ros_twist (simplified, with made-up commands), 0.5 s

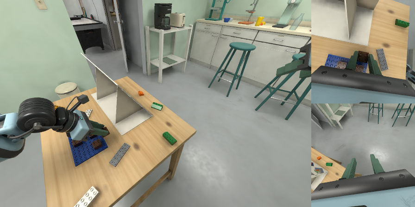R 536 -323 339, 73 -11 -68, -14 -99 1, 42. L 486 250 82, 40 -40 -82, -70 -71 1, 30. Base. Camera 227 8 479, 74 7 -67, 9 -100 0

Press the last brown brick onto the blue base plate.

right_twist: {linear: {x: 0.000, y: 0.000, z: 0.000}, angular: {x: 0.00, y: 0.00, z: 0.00}}
right_gripper: {position: 0.042}
left_twist: {linear: {x: 0.000, y: 0.000, z: 0.000}, angular: {x: 0.00, y: 0.00, z: 0.00}}
left_gripper: {position: 0.021}
cmd_vel: {linear: {x: -0.085, y: 0.087}, angular: {z: -0.005}}
